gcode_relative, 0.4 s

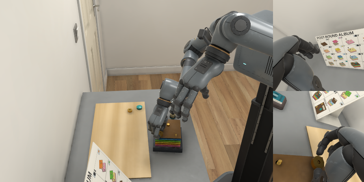R 453 -232 939, 0 2 -100, 96 28 0, 14, tips 15 24 107, 26 67 109, 6 43 70, -13 40 63. L 604 59 1367, 0 0 -100, -100 0 0, 96, tips 17 13 122, 29 -106 123, 6 -107 125, -18 -107 121. Base. Camera 1103 476 1858, -49 -66 -58, -79 61 -3

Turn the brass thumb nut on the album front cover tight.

T1 G91 G1 X1.0 Y-0.1 Z-4.1 A0.0 B0.1 C-0.5 S9.8
T1 M100 (thumb) 0.9 -0.8 0.2
T1 M100 (index) -0.1 -4.7 0.0
T1 M100 (middle) 0.0 0.4 1.9
T1 M100 (ring) 0.1 0.0 1.4
